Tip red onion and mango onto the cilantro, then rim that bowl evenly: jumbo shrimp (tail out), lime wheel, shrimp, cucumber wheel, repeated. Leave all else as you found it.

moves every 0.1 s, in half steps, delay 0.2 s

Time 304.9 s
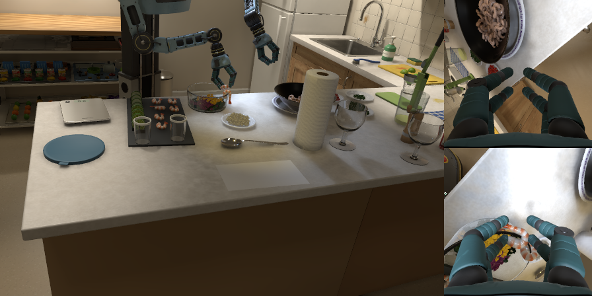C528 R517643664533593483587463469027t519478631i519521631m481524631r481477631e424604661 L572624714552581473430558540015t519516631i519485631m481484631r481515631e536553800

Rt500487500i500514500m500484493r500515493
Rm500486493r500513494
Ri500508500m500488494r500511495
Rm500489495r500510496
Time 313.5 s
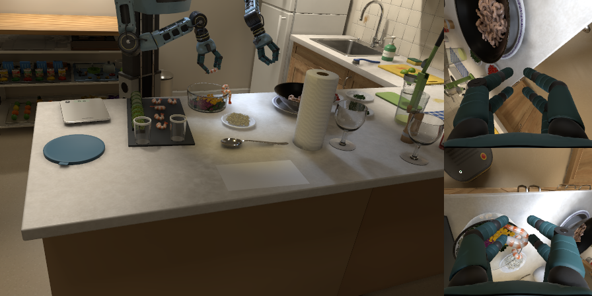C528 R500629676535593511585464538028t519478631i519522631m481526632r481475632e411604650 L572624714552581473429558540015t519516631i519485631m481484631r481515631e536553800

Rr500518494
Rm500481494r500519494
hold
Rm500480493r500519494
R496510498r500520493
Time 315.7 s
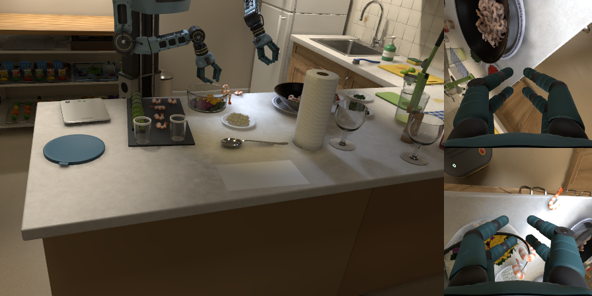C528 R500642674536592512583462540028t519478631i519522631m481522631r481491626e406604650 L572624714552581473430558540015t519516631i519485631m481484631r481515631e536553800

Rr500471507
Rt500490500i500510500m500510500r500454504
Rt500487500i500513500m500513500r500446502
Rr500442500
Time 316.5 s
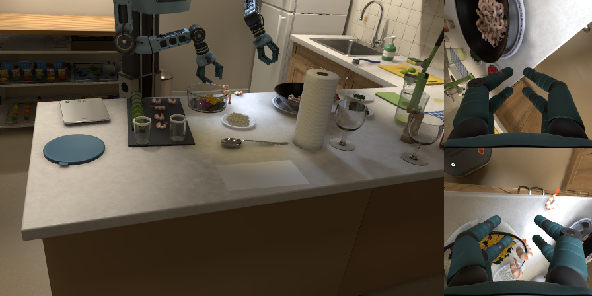C528 R501641675537592511583462541052t519465631i519534631m481534631r481480628e407604650 L572624714552581473430558540015t519516631i519485631m481484631r481515631e536553800

hold
R497502496r500487499
R493474501r500525505
R488450501r500533507
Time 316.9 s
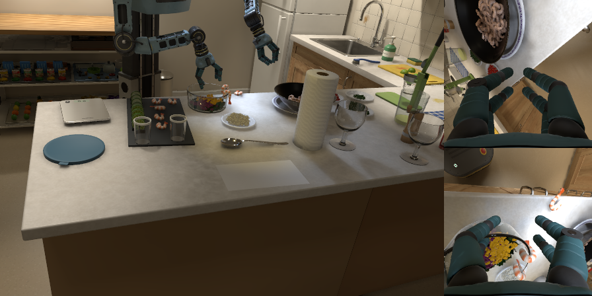C528 R500644673536593512584463540053t519465631i519535631m481534631r481430624e406605650 L572624713552581473430558540015t519516631i519485631m481484631r481515631e536553800

R487430498r500525503 L496498504
R496422494r500514501
R516428490
R527444491r500503500
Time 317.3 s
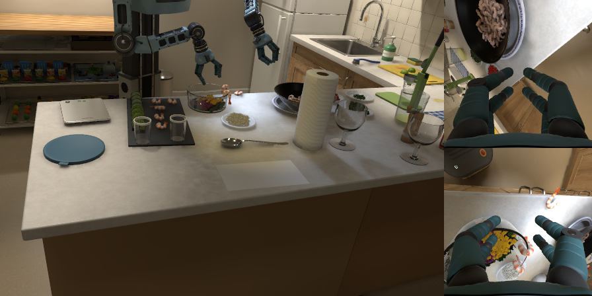C528 R498635674536592512584462540053t519465631i519535631m481534631r481460631e407603649 L572624714552581473430558540015t519516631i519485631m481484631r481515631e536553800

R522468495
R509486500
hold
hold
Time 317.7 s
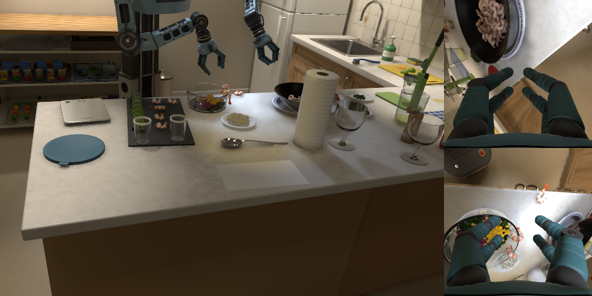C528 R502627672536593512584462540053t519465631i519535631m481535631r481464631e413602648 L572624714552581473429558540015t519516631i519485631m481484631r481515631e536553800

hold
hold
hold
R498500499
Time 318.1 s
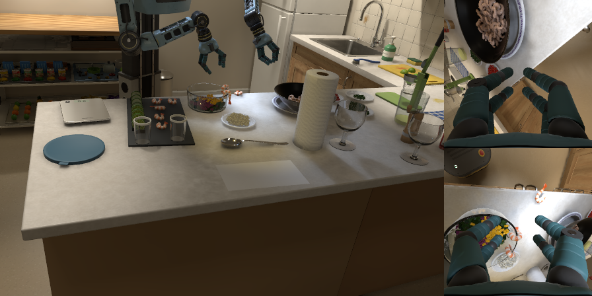C528 R502626673536593512584462540053t519465631i519535631m481535631r481465631e413602648 L572624714552581473430558540015t519516631i519485631m481484631r481515631e536553800

hold
R496500498
hold
hold
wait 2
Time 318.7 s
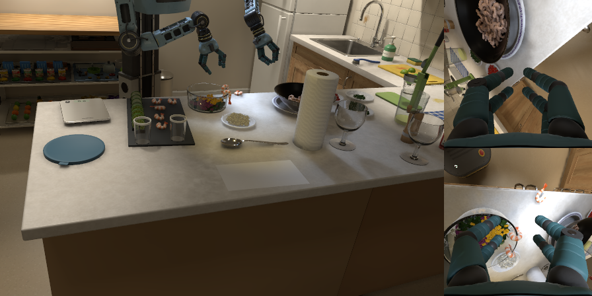C528 R502627672536593512584462540053t519465631i519535631m481535631r481465631e413602648 L572624714552581473430558540015t519516631i519485631m481484631r481515631e536553800

B504507495
B512520487
B520534478
B525542473
B526543472
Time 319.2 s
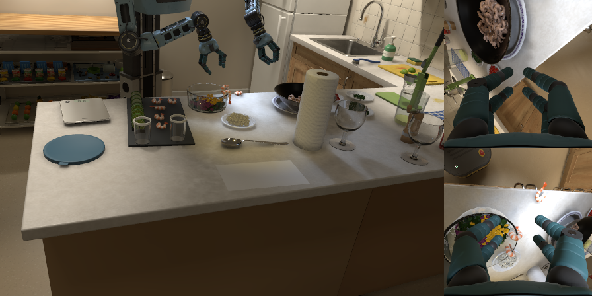C528 R504626672537592512584462538053t519465631i519535631m481535631r481465631e418602651 L575623712552581472431559542015t519516631i519485631m481484631r481515631e545553799

B522536477
B513523485
hold
hold
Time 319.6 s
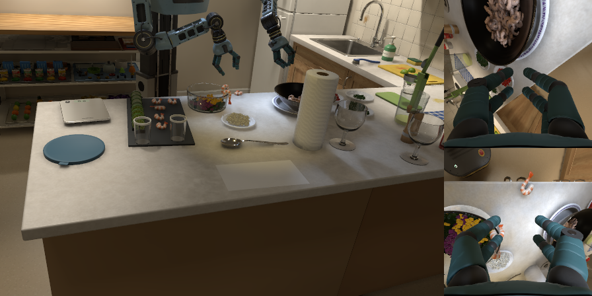C528 R522627673536593509587463532053t519465631i519535631m481535631r481465631e428602657 L595625708549582469433558547015t519516631i519485631m481484631r481515631e565553797

hold
hold
hold
hold
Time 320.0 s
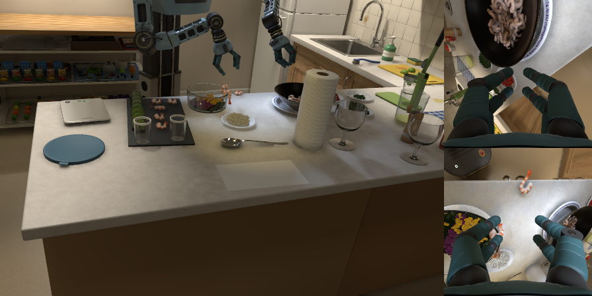C528 R517626672538592509587462531053t519465631i519535631m481535631r481465631e427602657 L591623707550581468434559547015t519516631i519485631m481484631r481515631e565553796

hold
hold
hold
hold
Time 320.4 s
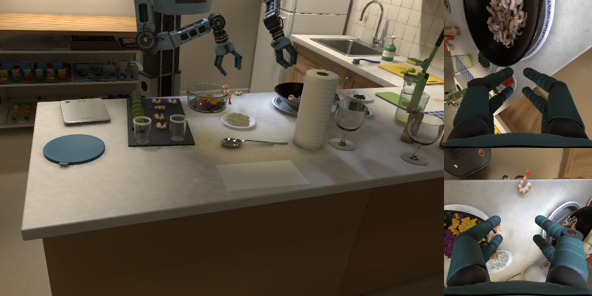C528 R520627673537593509587463531053t519465631i519535631m481535631r481465631e428602658 L594624707549581468434558547015t519516631i519485631m481484631r481515631e565553797

hold
hold
R515498514497488510500
R532500529494476521500
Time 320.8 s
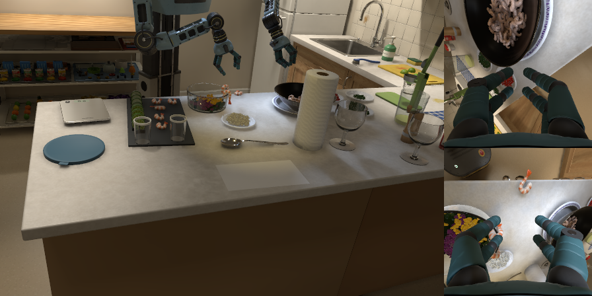C528 R519627673537593509587462531053t519465631i519535631m481535631r481465631e428602658 L593624707549581468434558547015t519516631i519485631m481484631r481515631e565553797

R558520553488464534500
R578548568483456539500
R584580573480454539500
R574598566480458535500
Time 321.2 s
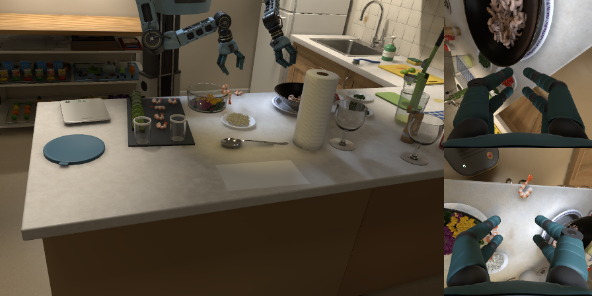C528 R526629678523597509586475545053t519465631i519535631m481535631r481465631e445598660 L593624707549581468434558547015t519516631i519485631m481484631r481515631e565553797

R550598547485468526500
R526584529490478515500
R507556512495488506500
R500532504
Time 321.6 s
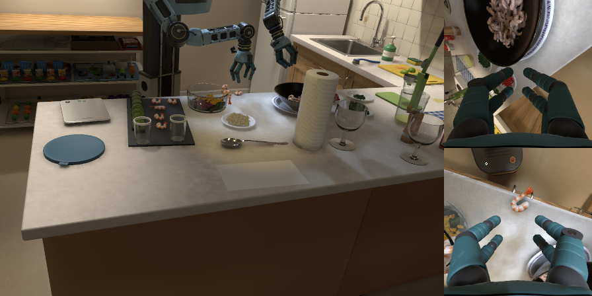C528 R537644688501600502576498565053t519465631i519535631m481535631r481465631e462591669 L593624708549581468434558547015t519516631i519485631m481484631r481515631e565553797

R497514501498498499500
hold
hold
hold
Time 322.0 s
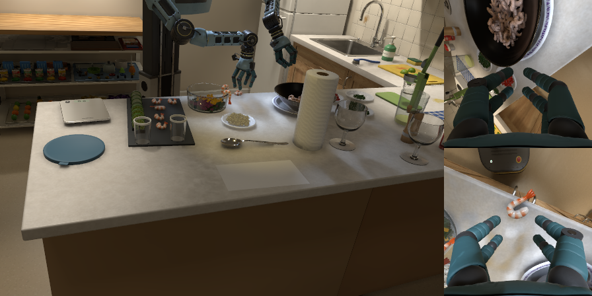C528 R538650689500600500574500568053t519465631i519535631m481535631r481465631e464591671 L593624707549581468434558547015t519516631i519485631m481484631r481515631e565553796

hold
hold
hold
hold
hold
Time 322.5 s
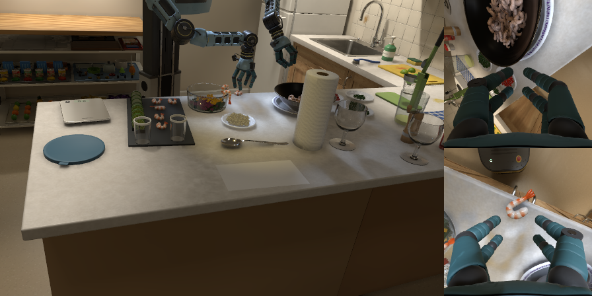C528 R538650689500600500574500568053t519465631i519535631m481535631r481465631e464591671 L593624707549581468434558547015t519516631i519485631m481484631r481515631e565553797

R497496501
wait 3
R496500500
hold
R494510499
R492528498500496500500
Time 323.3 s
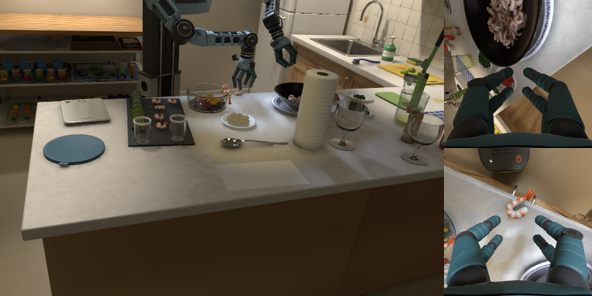C528 R538650690500600500574500568053t519465631i519535631m481535631r481465631e464591671 L593624707549581468434558547015t519516631i519485631m481484631r481515631e565553797

R493546496
R495554497
R495550497
R496540500501498498500
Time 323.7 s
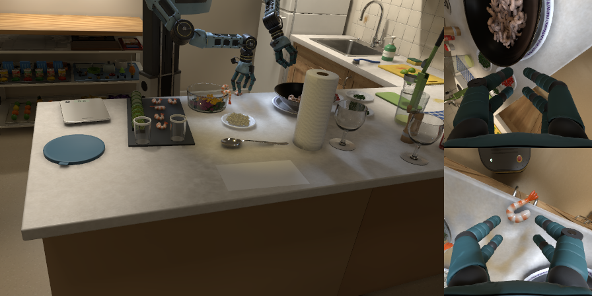C528 R538656689499600500572500569053t519465631i519535631m481535631r481465631e463591672 L593624707549581468434558547015t519516631i519485631m481484631r481515631e565553797

R496526500
hold
Rm500501500
R496508500500500500500r500501500
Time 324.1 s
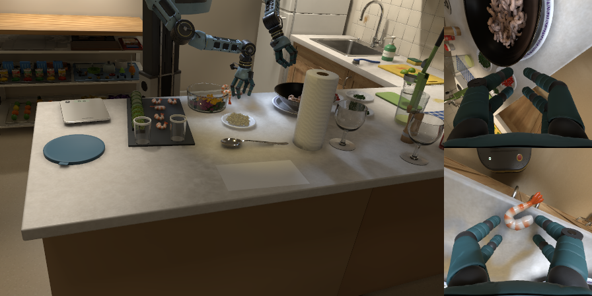C528 R538661689500600500572500570053t519465631i519535631m481534631r481464631e464591674 L593624707549581468434558547015t519516631i519485631m481484631r481515631e565553796

Rm500501500
hold
Rt500506500i500494500m500495500r500506500
Rt500512500i500488500m500488500r500512500
hold
Rt500504500i500496500m500497500r500505500
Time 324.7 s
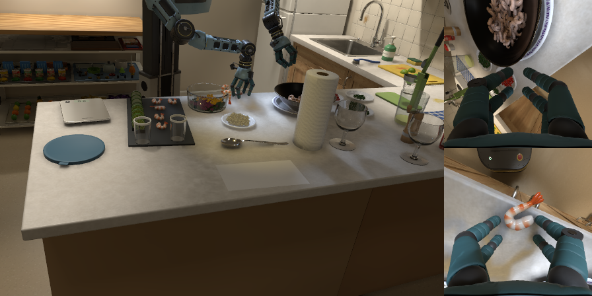C528 R538661689500600500572500570047t519468631i519532631m481531631r481467631e464591674 L593624707549581468434558547015t519516631i519485631m481484631r481515631e565553796

Rt500502499i500495499m500497499r500504499
Rr500502499
R496506498t500504499i500494499m500497499r500504499
R496498498t500504500m500497500r500503500
R495484497500502500500
R493458496497510501500
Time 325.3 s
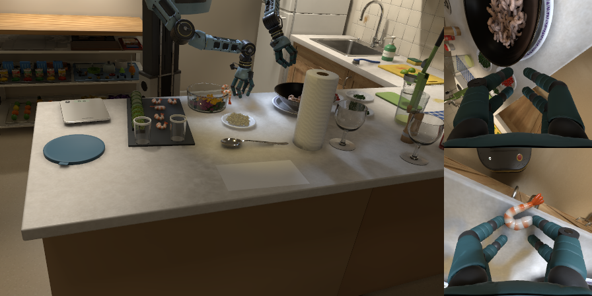C528 R538661689500600500572500570039t519473630i519528631m481524630r481474630e464591674 L593624707549581468434558547015t519516631i519485631m481484631r481515631e565553796

R487430494493524501500m500499500r500502500
R470410485487550503500
R450404475483576507500
R433412464481594511500
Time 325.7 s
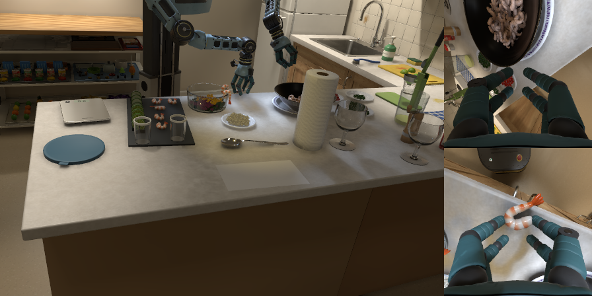C528 R537654688500600498577501564038t519473631i519527631m481522630r481476630e462592671 L593624707549581468434558547015t519516631i519485631m481484631r481515631e565553797

R423424457481602515500
R417438452482604518500e478506471
R414450448484606519500e485474421
R413460446487606522500e487448386
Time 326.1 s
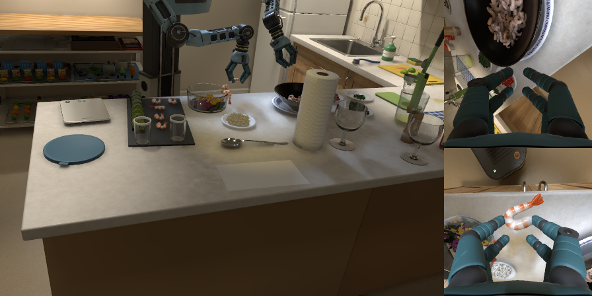C528 R526640683491599491598510517038t519473631i519527631m481522630r481477630e457595669 L593624707549581468434558547015t519516631i519485631m481484631r481515631e565553797

R414468444490606524500e484436383
R416476445496606527500e475446403
R424482451498602526500e466462425
R440492464502586523500e469470445
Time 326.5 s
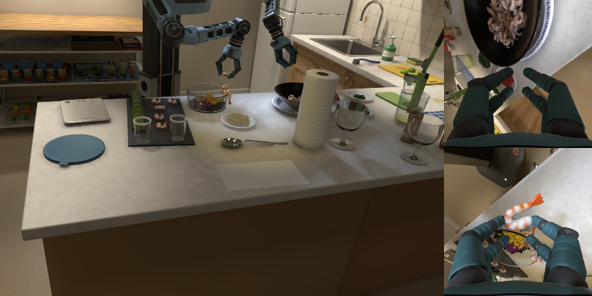C528 R512633674475597494588520457038t519473631i519527631m481522630r481477630e453587651 L593624707549581468434558547015t519516631i519485631m481484631r481515631e565553797

R458498477502568519500e478474460
R475502488503544513500e489478472
R487502494502526505500e495482482
hold
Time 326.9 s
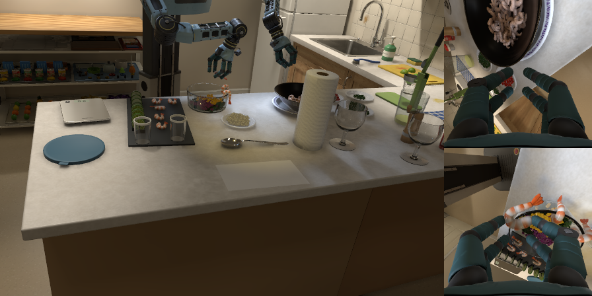C528 R503632668464593509556529422038t519473631i519527631m481522630r481477630e448583643 L593624707549581468434558547015t519516631i519485631m481484631r481515631e565553797

R496500498502504501500
hold
hold
R497498501
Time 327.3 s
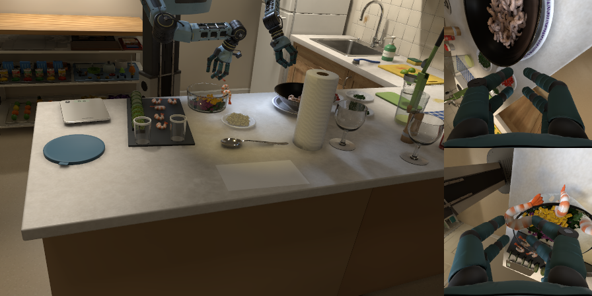C528 R502632668463592513549531418038t519473631i519527631m481522630r481477630e448582641 L593624707549581468434558547015t519516631i519485631m481484631r481515631e565553797

hold
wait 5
R494512495498500499500e499494493
R490524488e498486486
R491534487e497482483
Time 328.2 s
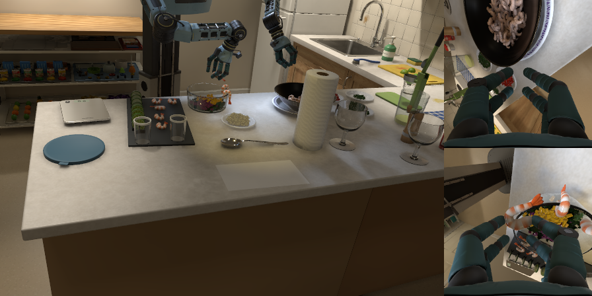C528 R502633668463592513549531419038t519473631i519527631m481522630r481477630e448582641 L593624707549581468434558547015t519516631i519485631m481484631r481515631e565553797

R493536488e500482487
R493534492e501490494
R494532495
R495520497
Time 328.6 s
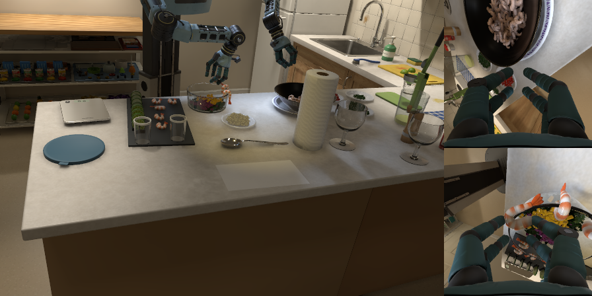C528 R501639666463592512549531418038t519473631i519527631m481522630r481477630e448579639 L593624707549581468434558547015t519516631i519485631m481484631r481515631e565553797

R496510498
hold
hold
hold
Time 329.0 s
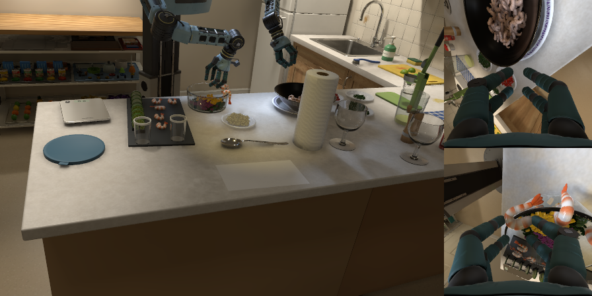C528 R501641665463592512549531418038t519473631i519527631m481522630r481477630e448579639 L593624707549581468434558547015t519516631i519485631m481484631r481515631e565553797

Rt500502500i500498500
Rt500501500i500499500
Rt500498500i500502500m500502500r500498500
Rt500495500i500504500m500505500r500495500
Rt500491500i500509500m500511501r500489501
Rt500494500i500507500m500511501
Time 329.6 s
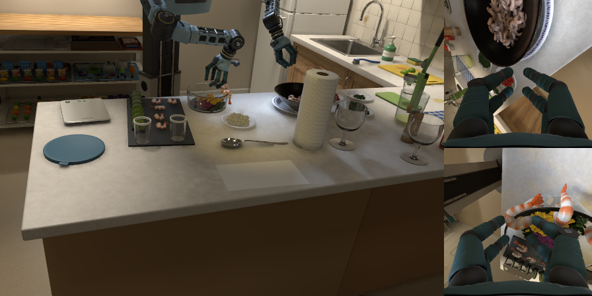C528 R501641665463592512549531418040t519472631i519529631m481523630r481476630e448579639 L593624707549581468434558547015t519516631i519485631m481484631r481515631e565553797

Ri500503500r500493500
Ri500501500r500496500
R500490500
R508472497
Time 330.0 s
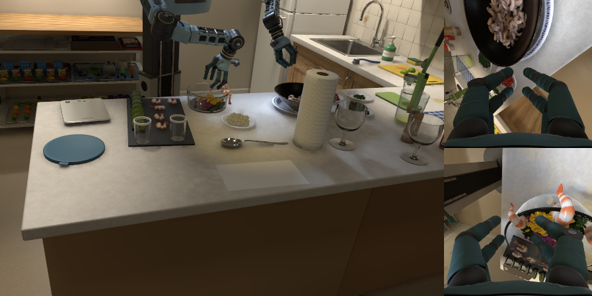C528 R501641665463592512549531418053t519465631i519535631m481533631r481467631e448579639 L593624707549581468434558547015t519516631i519485631m481484631r481515631e565553797

R501460480501498494500m500501500
R480456450502498483500
R447468418502500474500
R421482394502500470500
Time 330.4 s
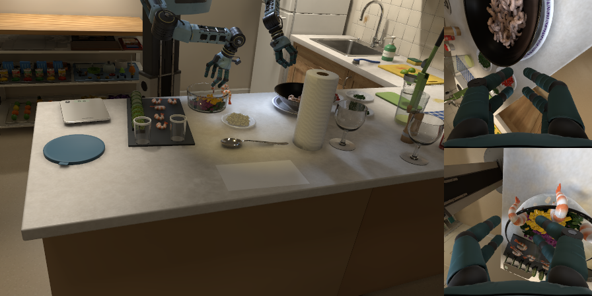C528 R502637664465593512550530419053t519465631i519535631m481534631r481465631e446577637 L593624707549581468434558547015t519516631i519485631m481484631r481515631e565553797

R403496380502500470500
R398506378502500470500
R398512378501500471500e351454477
R399514379501500471500
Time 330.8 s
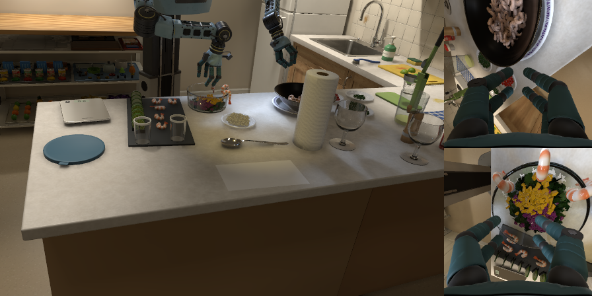C528 R490634646481597513554522419053t519465631i519535631m481535631r481465631e421573628 L593624707549581468434558547015t519516631i519485631m481484631r481515631e565553797

R399516379500500473500
R399520379500500473500
R399528380501500471500
R400534381501500471500
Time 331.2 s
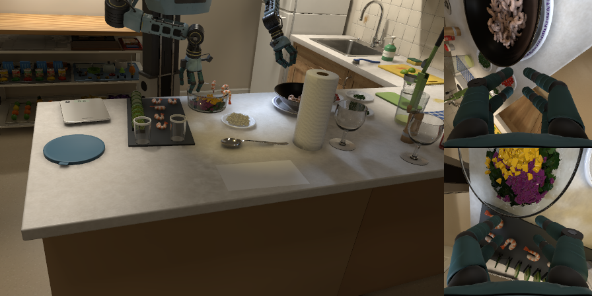C528 R474637626498599514557513419053t519465631i519535631m481535631r481465631e398565627 L593624707549581468434558547015t519516631i519485631m481484631r481515631e565553797

R411540396501500471500
R430542421499500475500
R454538448499500479500
R476526472
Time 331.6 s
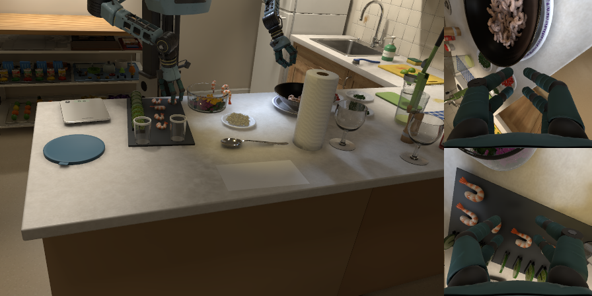C528 R458643607514598516559504419053t519465631i519535631m481535631r481465631e387559630 L593624707549581468434558547015t519516631i519485631m481484631r481515631e565553797

R488512488
R496504498
hold
hold
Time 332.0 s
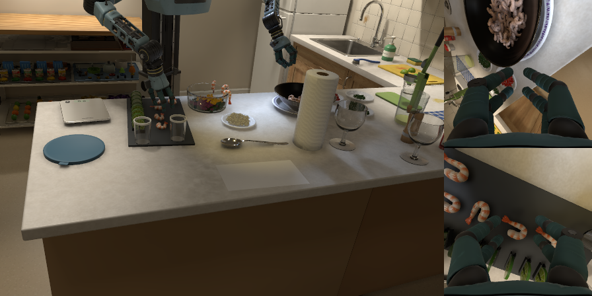C528 R454647601521597516559500419053t519465631i519535631m481535631r481465631e386559631 L593624707549581468434558547015t519516631i519485631m481484631r481515631e565553797

hold
hold
R500498504
R502498505
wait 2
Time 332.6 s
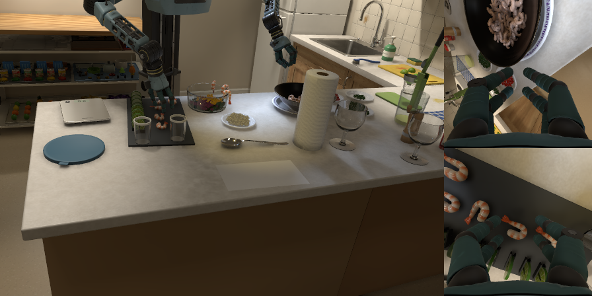C528 R454647601521597515559500419053t519465631i519535631m481535631r481465631e386559631 L593624707549581468434558547015t519516631i519485631m481484631r481515631e565553797

hold
hold
R496518503
R495536502
R495552502
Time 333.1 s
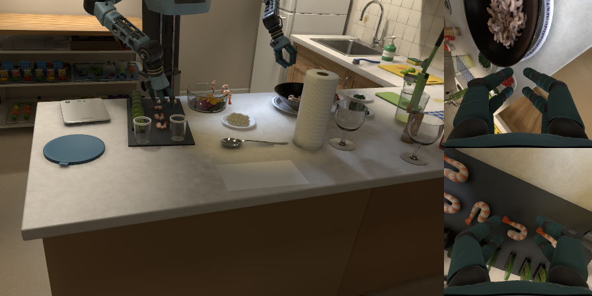C528 R454648602521597515559500419053t519465631i519535631m481535631r481465631e386560631 L593624707549581468434558547015t519516631i519485631m481484631r481515631e565553797

R497552501
R497544501
R499532502
R499518502
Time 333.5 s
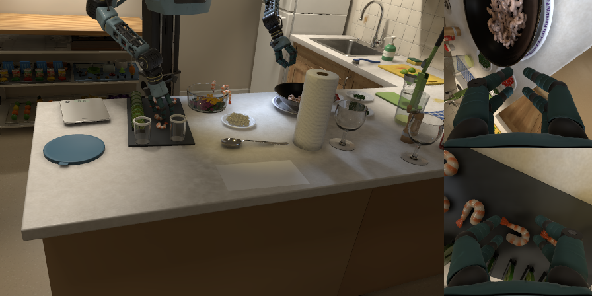C528 R454656602521597516559500419053t519465631i519535631m481535631r481465631e388564631 L593624707549581468434558547015t519516631i519485631m481484631r481515631e565553797

hold
hold
hold
hold
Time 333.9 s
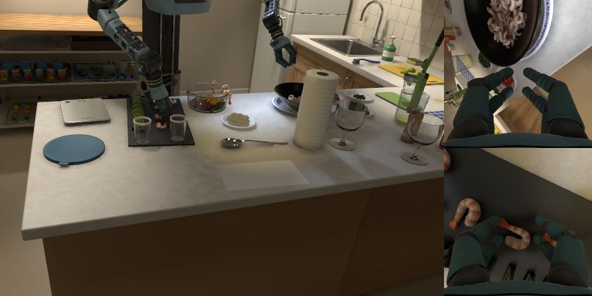C528 R454658602521597515559500419053t519465631i519535631m481535631r481466631e389565631 L593624708549581468434558547015t519516631i519485631m481484631r481515631e565553797

Rt500512500i500488500m500488500r500512500
hold
Rt500507500i500489500
Rt500504500i500495500m500490500r500510500
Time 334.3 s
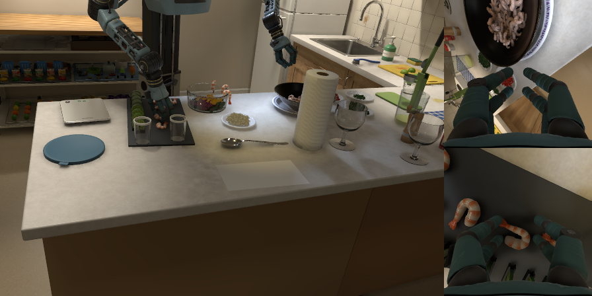C528 R454658601520597515559500419038t519474631i519528631m481532631r481468631e389565631 L593624707549581468434558547015t519516631i519485631m481484631r481515631e565553796

Ri500497500m500495500r500505500
Rm500495500r500505500
Rm500494500
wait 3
Rm500498500r500501500
Rt500504499i500495499m500494499r500506499
hold
hold
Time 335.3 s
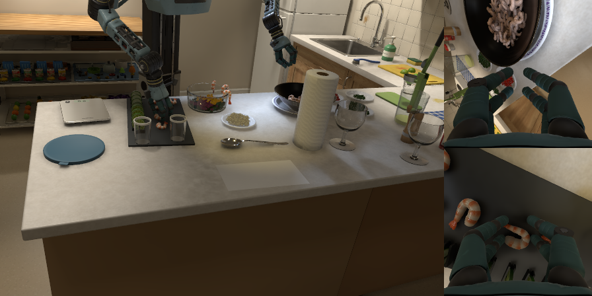C528 R454657601520597514559500419028t519478631i519522631m481530631r481469631e389565631 L593624707549581468434558547015t519516631i519485631m481484631r481515631e565553796

Rm500493499r500507499
hold
R498502504
R498492504m500493499
